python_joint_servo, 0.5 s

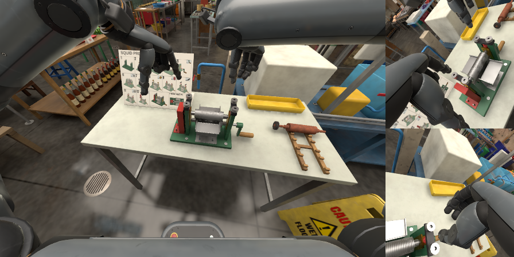R joints 119 67 -91 118 90 -102 117, 540 -150 1104, -1 0 -100, 65 -76 0, 31, tips 17 23 124, 26 71 125, 6 71 124, -13 40 67. L joints 69 70 -27 131 92 -88 39, 463 87 1129, 0 1 -100, -78 62 0, 70, tips 16 13 122, 29 -104 124, 6 -43 74, -13 -41 67. Torso joints 559. Base. Head 0 49. Camera 128 0 1311, 66 0 -75, 0 -100 0
right.servo_j([2.083, 1.177, -1.595, 2.058, 1.578, -1.776, 2.050])
right.gripper.move(0.031)
right.move_thumb(0.017, 0.023, 0.124)
right.move_index(0.026, 0.071, 0.125)
right.move_middle(0.006, 0.071, 0.124)
right.move_ring(-0.013, 0.040, 0.067)
left.servo_j([1.210, 1.216, -0.467, 2.290, 1.612, -1.529, 0.680])
left.gripper.move(0.070)
left.move_thumb(0.016, 0.013, 0.122)
left.move_index(0.029, -0.104, 0.124)
left.move_middle(0.006, -0.043, 0.074)
left.move_ring(-0.013, -0.041, 0.067)
torso.move(0.559)
base.move(0.000, 0.000, 0.000)
head.move(0.002, 0.852)

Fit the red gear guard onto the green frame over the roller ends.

right.move_thumb(0.016, 0.023, 0.124)
left.servo_j([1.208, 1.220, -0.447, 2.284, 1.643, -1.533, 0.652])
left.move_thumb(0.017, 0.013, 0.122)
left.move_index(0.029, -0.106, 0.124)
left.move_middle(0.006, -0.044, 0.074)
